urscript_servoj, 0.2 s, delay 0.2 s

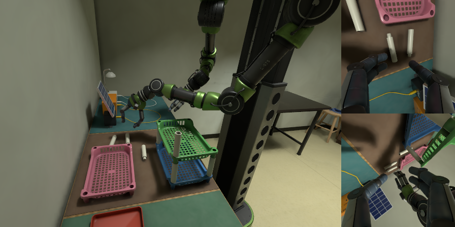R joints -43 -55 139 -40 -78 -4, 284 -196 161, 78 23 -58, 12 86 50, 45, tips 0 -32 145, 12 31 147, -12 31 147. L joints -52 19 76 145 45 33, 522 -221 108, 35 -4 -94, 81 -49 32, 46, tips 0 32 145, 12 -31 147, -12 -31 146. Torso joints 704. Base. Camera 752 547 538, -48 -77 -42, -87 50 7
servoj([-0.7518, -0.9605, 2.4276, -0.7006, -1.3625, -0.0645]) # right
rq_move(163) # right
set_thumb([0.000, -0.032, 0.145]) # right
set_index([0.012, 0.031, 0.147]) # right
set_middle([-0.012, 0.031, 0.147]) # right
servoj([-0.9141, 0.3292, 1.3326, 2.5246, 0.7867, 0.5713]) # left
rq_move(163) # left
set_thumb([0.000, 0.032, 0.145]) # left
set_index([0.012, -0.031, 0.147]) # left
set_middle([-0.012, -0.031, 0.146]) # left
set_torso([0.704])
set_base([0.000, 0.000, 0.0000])

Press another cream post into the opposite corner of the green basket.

rq_move(162) # right
servoj([-0.8578, 0.5803, 0.8846, 2.6828, 0.8551, 0.6665]) # left
